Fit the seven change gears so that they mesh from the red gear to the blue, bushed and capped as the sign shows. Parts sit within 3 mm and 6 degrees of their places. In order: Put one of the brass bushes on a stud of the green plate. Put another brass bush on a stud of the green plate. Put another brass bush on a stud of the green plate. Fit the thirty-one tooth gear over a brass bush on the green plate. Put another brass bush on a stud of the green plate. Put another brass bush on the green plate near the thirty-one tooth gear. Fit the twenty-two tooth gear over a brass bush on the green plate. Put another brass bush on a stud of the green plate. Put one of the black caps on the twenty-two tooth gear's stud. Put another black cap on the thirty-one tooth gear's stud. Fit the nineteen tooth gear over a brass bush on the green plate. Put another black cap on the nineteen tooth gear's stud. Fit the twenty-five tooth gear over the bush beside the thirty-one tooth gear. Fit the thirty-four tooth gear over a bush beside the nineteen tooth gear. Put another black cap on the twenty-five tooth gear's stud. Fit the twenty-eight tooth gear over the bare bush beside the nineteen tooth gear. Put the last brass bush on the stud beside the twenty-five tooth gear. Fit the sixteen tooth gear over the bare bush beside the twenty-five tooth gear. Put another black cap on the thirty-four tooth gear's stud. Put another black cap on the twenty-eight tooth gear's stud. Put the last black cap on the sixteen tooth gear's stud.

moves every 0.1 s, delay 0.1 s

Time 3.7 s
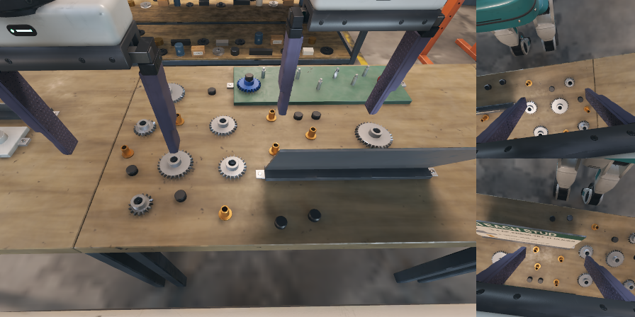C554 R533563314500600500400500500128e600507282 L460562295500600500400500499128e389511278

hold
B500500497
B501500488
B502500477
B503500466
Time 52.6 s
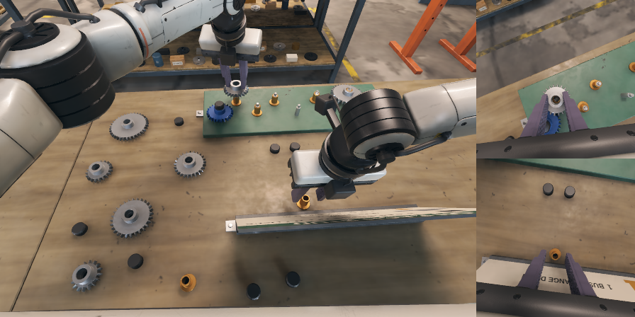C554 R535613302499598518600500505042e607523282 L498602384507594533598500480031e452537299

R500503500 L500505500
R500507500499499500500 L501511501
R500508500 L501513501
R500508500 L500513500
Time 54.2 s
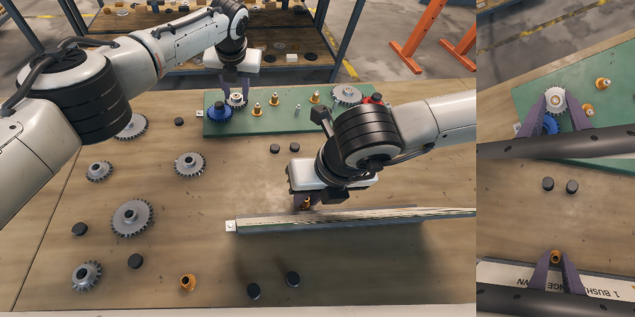C554 R535619302499599517600500506017e606527284 L498613384506594534598501481041e455543298

hold
R500498500 L500498500
R500488501 L499489500
R500476504 L497479499
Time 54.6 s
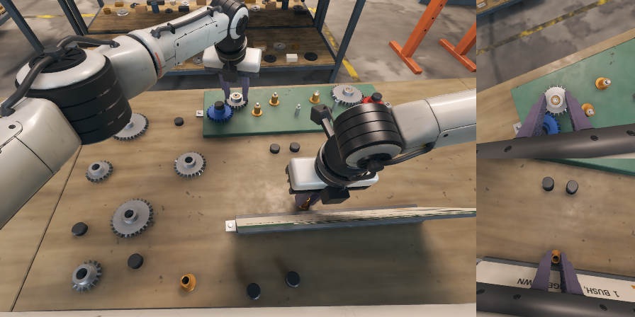C554 R535617302499599517600500506017e606525283 L498611384506594533598501481040e455542298

R501467512e502480494 L489475496502500499500e466484507
R502462521 L479477492503499499500
R502465530 L467487486503498499500
R503473538 L460496483504498499500
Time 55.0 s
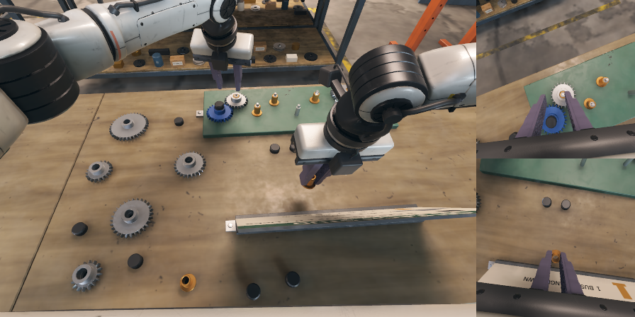C554 R536601311499599517600500506017e607518281 L489602381506592538598501482040e434536300

R503484544 L457500482504498499500
R503493548 L456501481504498499500e443497486
R505499549 L457506481505498499500e448498483
R505501549 L458512482504497499500
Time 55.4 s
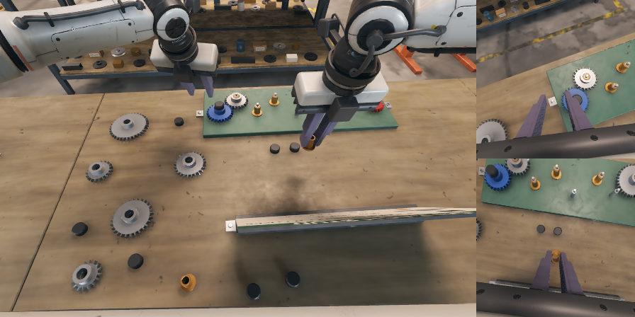C554 R538597329499599516600500506017e604518283 L472602374506589544599500485040e414536296

R504501550 L464521485503498500500
R504500550e480503513 L472529488503499500500
R504500550 L483528492
R504501549 L493520497500499500500
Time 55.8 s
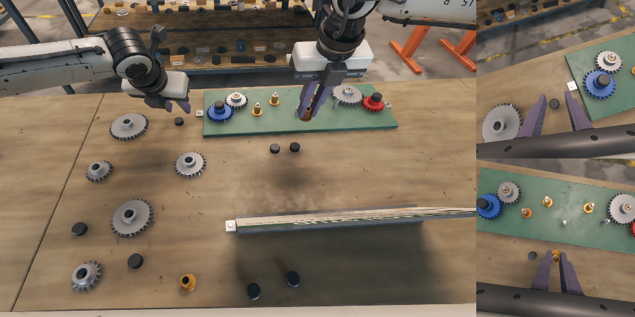C554 R540597351499599516600500506017e597520289 L458612367506587550599500488040e397539288

R504505544 L499510500
R504510537 L500503500500500500500
R503514524
R501516511
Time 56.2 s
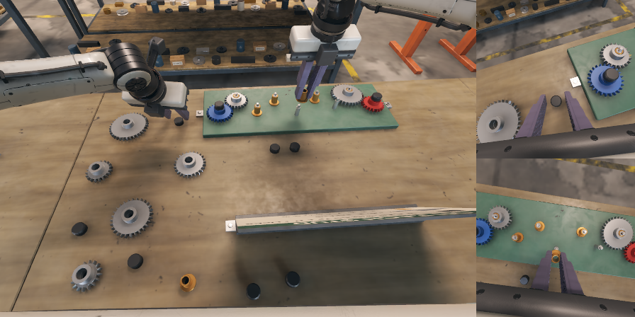C554 R542600369499599516600500506017e583526296 L457616367506587550599500488040e396542287

R500511503
hold
L500500500
hold
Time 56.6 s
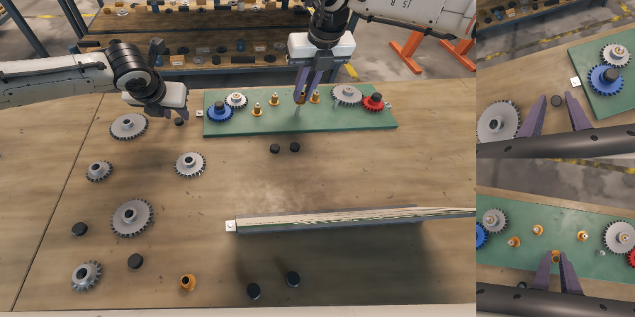C554 R542603370499599517600500506017e583527296 L457616367506587550599500488040e396542288

R501501500
R501506500 L500502500
R501512500 L500505500
R500515500501500500500 L500506500
R500515500 L500505500
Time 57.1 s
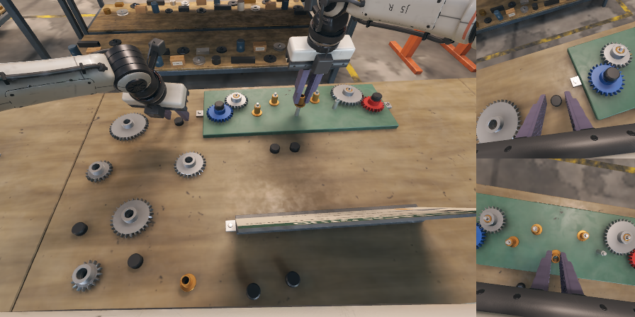C554 R542607370499599517600500506017e583529296 L457617367506587550599500488040e396542288

R500515500 L500504499
R500515500 L500504500
R500513500 L499503500
R500510500 L499503500
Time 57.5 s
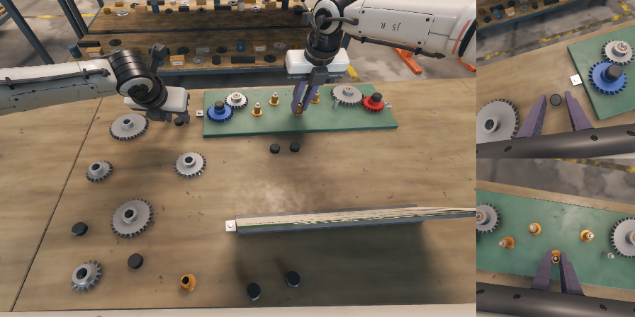C554 R542613370499598518600500506017e583532297 L457619367506587550599500488040e396543288

R500505499
hold
hold
R500502500499500500513 L500500500500500500460
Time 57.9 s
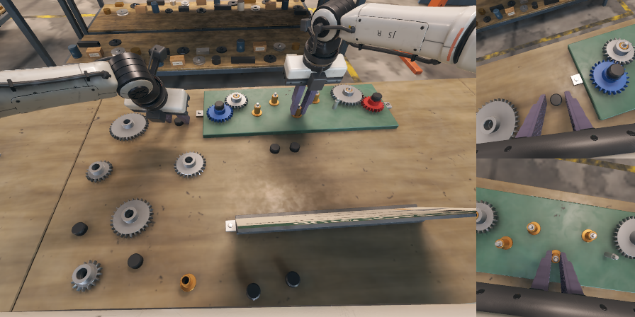C554 R542615370499598518600500506017e583533297 L457619367506587550599500488040e396544288

hold
R500502500500500500500
R500501500
L500500500
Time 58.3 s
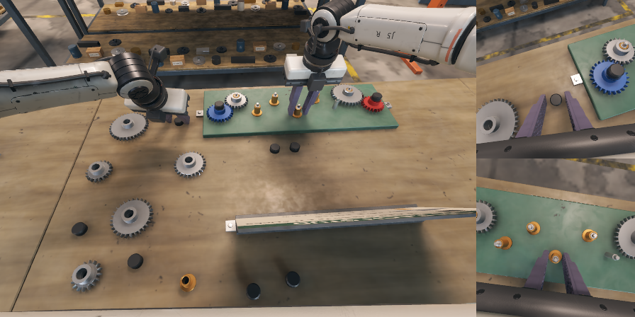C554 R542616370499598518600500506030e583533297 L457619367506587550599500488026e396544287

hold
R500498500 L500499500
R500487499 L502490500
R500475497501500500512 L504478501
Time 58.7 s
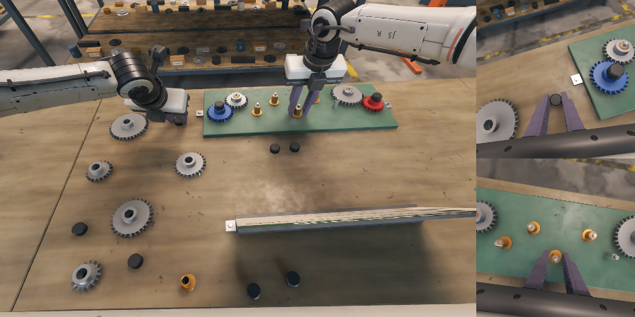C554 R542614370499598518600500506030e583532296 L457618367506587550599500488025e396543287

R498474487505500500500 L509469504
R496481475509500501500 L516465507
R495490466512500501500e535481481 L525467510
R494498460514500501500 L532475513
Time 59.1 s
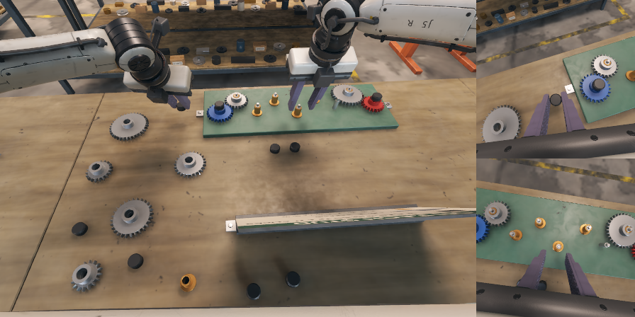C554 R540605360499595531600499506042e595524290 L464603370506587550599500488025e401537291

R492508458514500501500 L536484515
R492520459513500501500 L540492518e539495516
R493525469509500501500 L544498519e545498515
R495524484505500501500 L545500519e548501512
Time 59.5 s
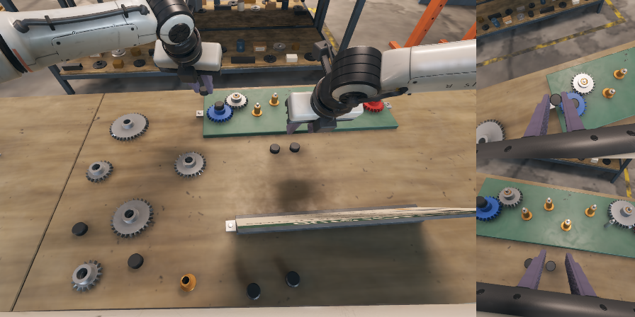C554 R537612344498587549600500506042e604525285 L482599377506587549599500489025e419535298

R498517494 L541502517
L535504515
L525508511
R500500500 L512512506
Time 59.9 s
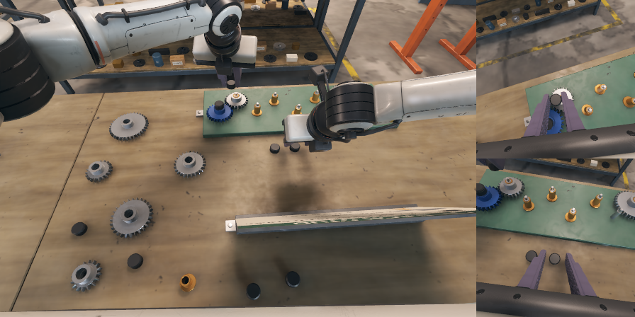C554 R537616342497586550600500506042e603528286 L497601384506587549599500489025e438537300

L503511502
L500506500
hold
hold
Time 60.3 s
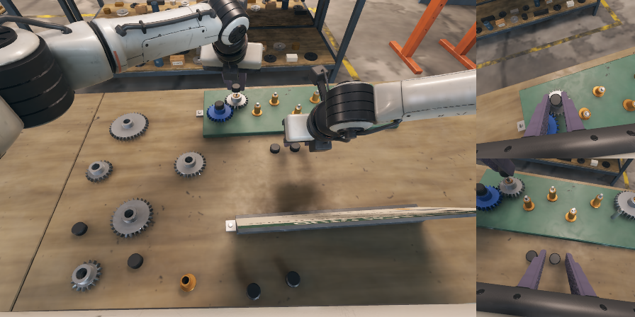C554 R537616342497586550600500506042e604528286 L498604384506587550599500488025e439539300

R500505501 L500503500
R500509501500500501500 L500507500
R500509501 L500509500
R500506501500500500500 L500509500
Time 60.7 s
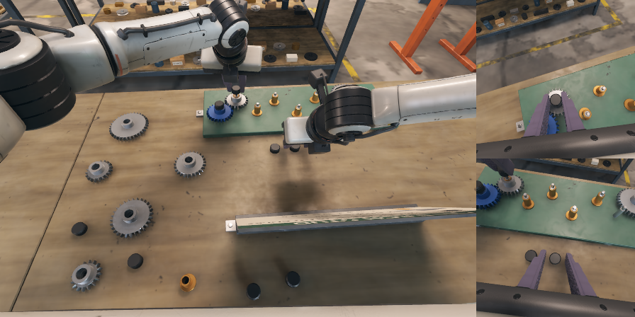C554 R537618342497587550600500506042e604529286 L498606384506587550599500488025e439539300

R499504500
L500502500
hold
R500499500500500500460 L500500500500500500510
R500499500500500500460 L500500500500500500509
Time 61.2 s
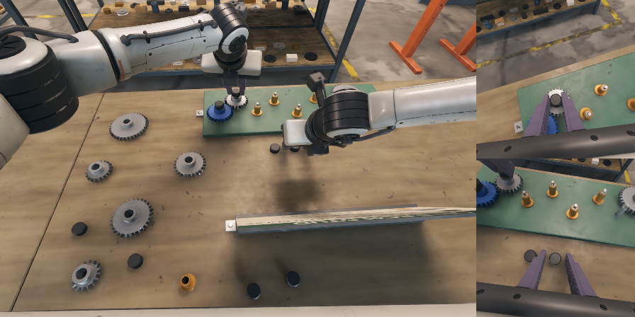C554 R537620343497587550600500506042e603530286 L498608384506587550599500488025e439541300

R500500500500500500460
hold
R500500500500500500474
hold
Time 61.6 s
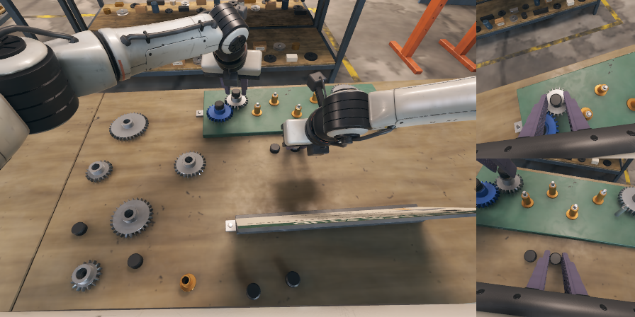C554 R537619343497587550600500506025e603530286 L498608384506587550599500488034e440541300

hold
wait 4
L500492503
L501486505500500500474
L501489504
